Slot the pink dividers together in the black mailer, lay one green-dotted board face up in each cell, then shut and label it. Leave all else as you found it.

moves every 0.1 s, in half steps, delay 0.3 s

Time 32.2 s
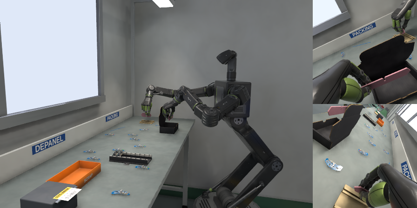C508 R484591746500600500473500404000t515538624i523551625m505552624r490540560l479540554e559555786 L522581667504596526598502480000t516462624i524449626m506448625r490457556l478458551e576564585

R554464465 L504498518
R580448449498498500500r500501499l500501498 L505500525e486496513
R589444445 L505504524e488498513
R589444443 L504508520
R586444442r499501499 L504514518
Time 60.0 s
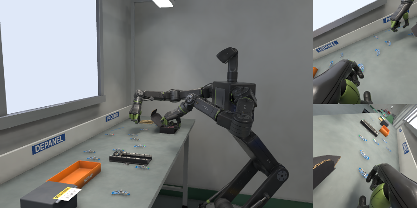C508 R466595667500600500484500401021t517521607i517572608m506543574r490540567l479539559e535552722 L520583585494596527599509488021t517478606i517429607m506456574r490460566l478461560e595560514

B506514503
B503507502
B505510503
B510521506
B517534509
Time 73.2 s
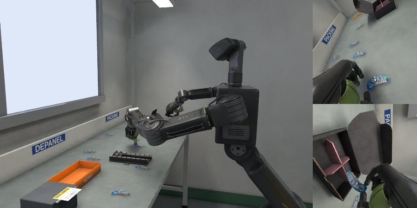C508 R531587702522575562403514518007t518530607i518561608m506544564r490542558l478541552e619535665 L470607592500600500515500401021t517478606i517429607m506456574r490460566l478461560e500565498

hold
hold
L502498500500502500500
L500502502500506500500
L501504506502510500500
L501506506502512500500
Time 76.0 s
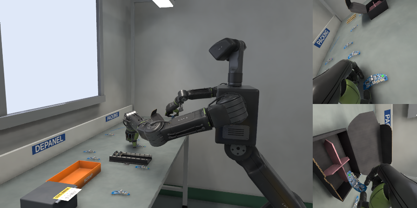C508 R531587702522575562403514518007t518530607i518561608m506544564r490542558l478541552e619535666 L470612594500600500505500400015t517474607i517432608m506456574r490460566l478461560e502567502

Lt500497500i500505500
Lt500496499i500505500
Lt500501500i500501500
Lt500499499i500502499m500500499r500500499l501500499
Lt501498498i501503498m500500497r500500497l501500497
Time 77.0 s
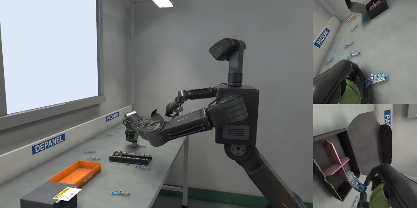C508 R531587701522575562403514518007t518530607i518561608m506544564r490542558l478541552e619535666 L470612594500600500505500400007t518469605i518438607m506456571r490460563l479461557e502567502

Lm500500497l501499498
hold
L502500498m500500497r500499498l500499498
L502492498
L502482498
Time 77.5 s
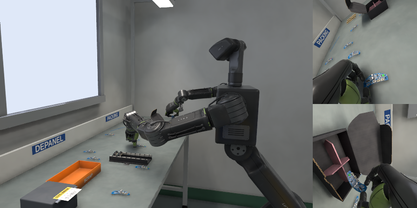C508 R531587701522575562403514518007t518530607i518561608m506544564r490542558l478541552e619535666 L470612594500600500505500400007t518469606i518438607m506456567r490460559l479460554e502567502

L502466500m500499500r499498499l500499499
L502456500
L502454498
L502458498
L502472498
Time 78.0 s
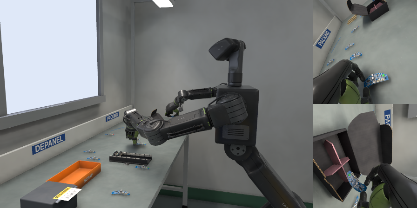C508 R531587702522575562403514518007t518530607i518561608m506544564r490542558l478541552e619535666 L470607594500600500505500400007t518469607i518439608m506456565r490458557l478459552e501564502

hold
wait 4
L501496496
hold
hold
hold
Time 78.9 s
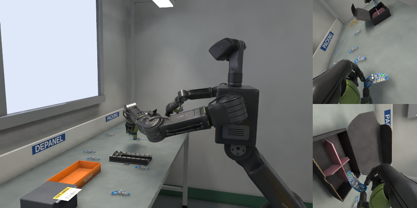C508 R531587702522575562403514518007t518530607i518561608m506544564r490542558l478541552e619535666 L470601594500600500505500400007t518469607i518439608m506455565r490458557l478458552e500562502

R504514491498494492500 L502498498
R507532484497490486500
R505538487498492490500
R503536493
R504530497
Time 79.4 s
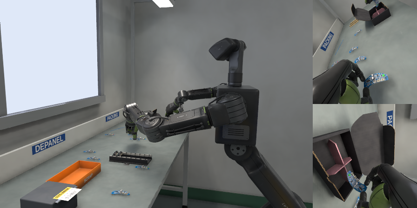C508 R531591700524575562403519514007t518530607i518561608m506544564r490542558l478541552e618536666 L470601594500600500505500400007t518469607i518439608m506455565r490458557l478458552e500562501

R502524498
R502518498
R502514498
R501506496
hold
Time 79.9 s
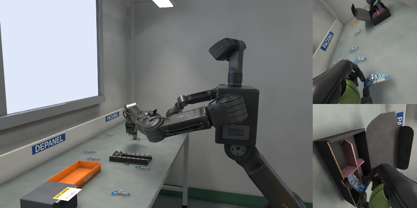C508 R532599700524575562403521513007t518530607i518561608m506544564r490542558l478541552e617537666 L470601594500600500505500400007t518469607i518439608m506455565r490458557l478458552e500562501

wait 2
Rt500501500i500498499
Rt501500500i500499500
Rt500498500i500502500
Rt500495500i500505500
Rt499495501
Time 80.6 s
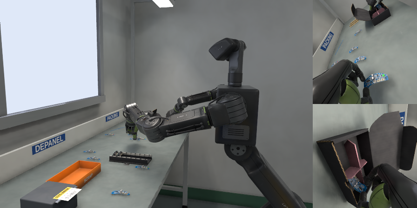C508 R532600699524575562403521513007t518530607i518561608m506544564r490542558l478541552e617537666 L470601594500600500505500400007t518469607i518439608m506455565r490458557l478458552e500562501

Rt499498500i499504500m500499505r500498503l500498502
Rm500500506r500497504l500499504
Rm500500506
Rm500500505r500500505l500500503
Rm500499504
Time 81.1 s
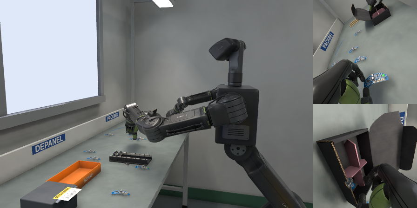C508 R532600700524575562403521513014t518526607i518567608m506544567r490541559l478540554e617537666 L470601594500600500505500400007t518469607i518439608m506455565r490458557l478458552e500562501

R502490498l500500502 L501498496
R502480498m500500502r500500502 L500496492
R502466498r500500501l501500501 L499496486
R502454498 L499494484
R497450484498498500500 L498494482
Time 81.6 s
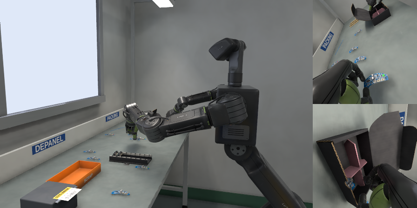C508 R532599700524575562403521513014t517526607i517567608m506543573r490540565l478540558e617536666 L470601593500600500505500400007t518469607i518439608m506455565r490458557l478458552e500562501

R493458463496494499500l500499501 L498494480
R487470437492490500500 L497494476
R482486412489488498500 L495494475
R480498398489486498500 L494494473
R478502392487484498500 L494492469
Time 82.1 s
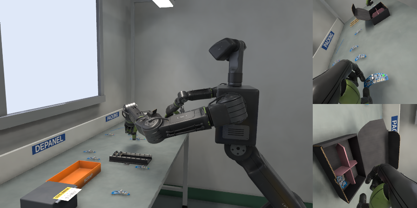C508 R531589695522576561403521509014t517526607i517567608m506543574r490540566l478539559e618535666 L469600589500600500505500400007t518469607i518439608m506455565r490458557l478458552e499562497

R478502390487484498500 L493490465
R478502390487484498500 L493490463
R476500391487484498500 L492492461
R476500391487482496500 L492490459
R476502393487482496500 L491490455e497494464
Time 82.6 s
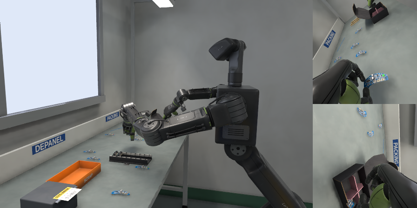C508 R525589667515582555403523493014t517526607i517567608m506543574r490540566l478539559e611539667 L467599581500600500505500400007t518469607i518439608m506455565r490458557l478458552e498563490

R476502391485484499500e433522499 L491488453
R478502390485484499500 L490490449
R478500390487484498500 L490490449
R476500391487484498500 L489492447
R476502391487484498500 L487494447
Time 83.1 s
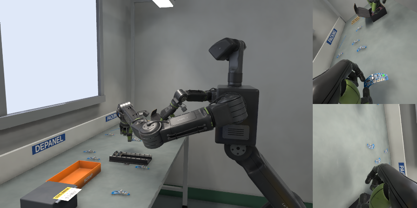C508 R518590638509588547406523475014t517526607i517567608m506543574r490540566l478539559e595546667 L464597570500600500505500400007t518469607i518439608m506455565r490458557l478458552e497562480

R476502393487482498500 L489496447
R478502392487482498500 L489496447
R478502390485484499500 L489496447
R478502390485484499500 L490498449
R476502393487484498500e421520453 L488500449
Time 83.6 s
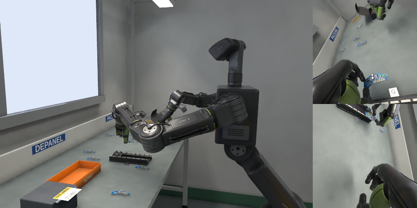C508 R511591609504593538411521458014t517526607i517567608m506543574r490540566l478539559e572555661 L461596556500600500505500400007t518469607i518439608m506455565r490458557l478458552e499563469

R476502393487484498500e422514444 L487502447
R476502393487484498500 L489502447
R476502393487482498500 L490504449
R476502393485482499500 L490504451
R479502394486484501500 L490506451e510496469
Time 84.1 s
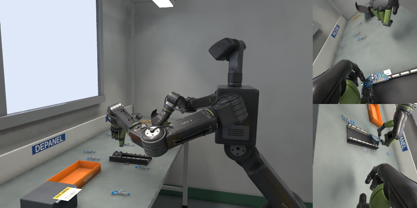C508 R505592579501596527419517443014t517526607i517567608m506543574r490540566l478539559e550560647 L458596543500600500505500400007t518469607i518439608m506455565r490458557l478458552e501563460

R479502396488484500500 L490508451
R477502395487484498500 L490506451
R477502395485482499500 L491506453
R477504395485482499500 L489506457
R477502396485484499500 L492506461
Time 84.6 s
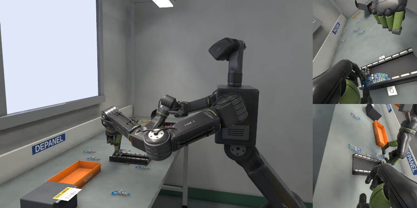C508 R498594550499599516430511430014t517526607i517567608m506543574r490540566l478539559e536565628 L454598529500600500505500400007t518469607i518439608m506455565r490458557l478458552e504563452

R479502396486484501500 L493504467
R482514410488486500500 L494502471
R487536433492490500500 L497502474
R493550465494494501500 L498502478
R498552488 L497502484
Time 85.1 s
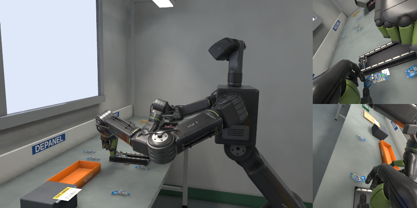C508 R492595521500600503442503419014t517526607i517567608m506543574r490540566l478539559e528568607 L452600518500600501505501400007t518469607i518439608m506455565r490458557l478458552e507563447

R500536500 L498500490
R503516504 L501498496
Re498496502
R502498502500500500500
hold
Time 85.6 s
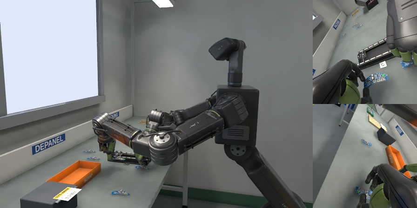C508 R490606513500600500445500417014t517526607i517567608m506543574r490540566l478539559e530573604 L450601513500600500505500400007t518469607i518439608m506455565r490458557l478458552e508563445

hold
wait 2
R503498505 L503496505
hold
hold
R504498501
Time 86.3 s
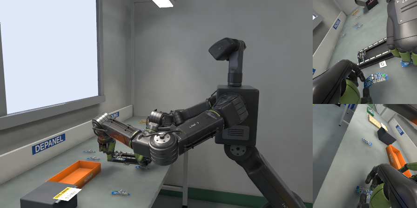C508 R490606514500600500445500417014t517526607i517567608m506543574r490540566l478539559e530573605 L450601513500600500505500400007t518469607i518439608m506455565r490458557l478458552e507563445

hold
R502498502
R500500500
R502504498500502500500
R503508495
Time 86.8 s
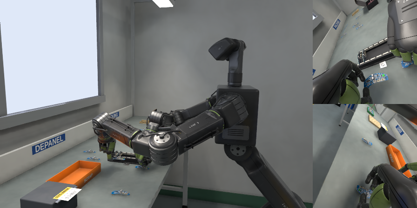C508 R491606514500600500445500417014t517526607i517567608m506543574r490540566l478539559e530573605 L450601514500600500505500400007t518469607i518439608m506455565r490458557l478458552e507563445

R502510498
R502508498
R502508500
R502508500
R502510502
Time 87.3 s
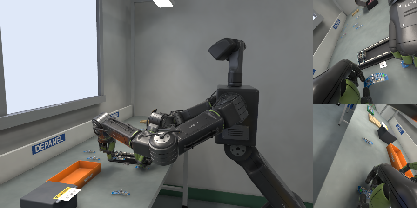C508 R490609513500600500444500417014t517526607i517567608m506543574r490540566l478539559e530574604 L450601513500600500505500400007t518469607i518439608m506455565r490458557l478458552e507563445

R502510502
R502510502 Lt499499499i501504498
R502510502
R502498502
hold
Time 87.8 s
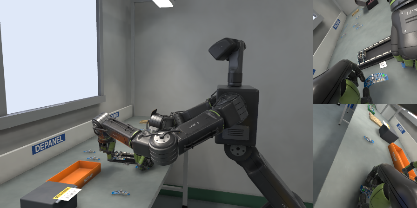C508 R490612513500600500444500417014t517526607i517567608m506543574r490540566l478539559e531575604 L450601514500600500505500400007t518469607i518439608m506455565r490458557l478458552e507563445

hold
R502498502i500501500
hold
hold
Rt500505500i500496501
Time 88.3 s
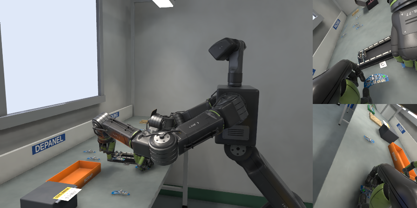C508 R490612513500600500444500417014t517526607i517567607m506543574r490540566l478539559e531575604 L450601514500600500505500400007t517469607i518439607m506455565r490458557l478458552e507563445

R502498502
Ri500495500
Rt500502500i501495500
Ri501495500
R502500502t500502500i500495500
Rt500500499i500499500
Ri500498498m500500499r500500499
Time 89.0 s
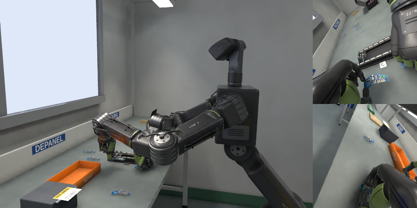C508 R490611513500600500444500417006t517531607i518562608m506543574r490540566l478539559e531575604 L450601513500600500505500400007t517469607i518439607m506455565r490458557l478458552e507563445

Rt501502498i501497498m500500497r500500497l501500497
hold
Rt500503499i500497500m500500497r500500497
Rm500500497r500500497l501501498
Ri500496499m500500497l501501498
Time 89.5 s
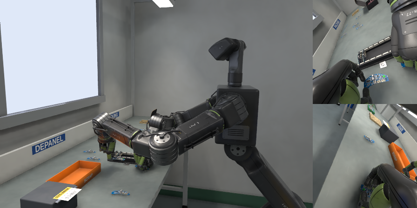C508 R490612513500600500444500417005t518532606i518560607m506544572r490540564l479539558e531575604 L450601513500600500505500400007t517469607i518439607m506455565r490458557l478458552e507563445

Rm500500497r500500497l500500498
Rm500500497r500501497l500500498
R502498502m500500497
R502488502 L504494499
R502476502m500501498r500501499l500501499 L506492499
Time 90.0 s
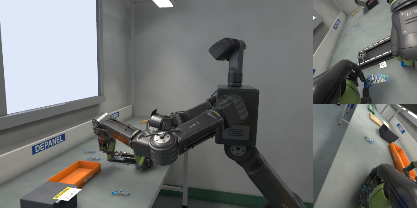C508 R490611513500600500444500417004t518532606i518560608m506544568r490540560l479540554e531575604 L450601513500600500505500400007t517469607i518439607m506455565r490458557l478458552e507563445

R502462502 L506490499
R503454505500504500500 L505490497
R504452522500510500500 L507488496
R505456544500518500500 L509486496
R508466570500528500500 L509486496
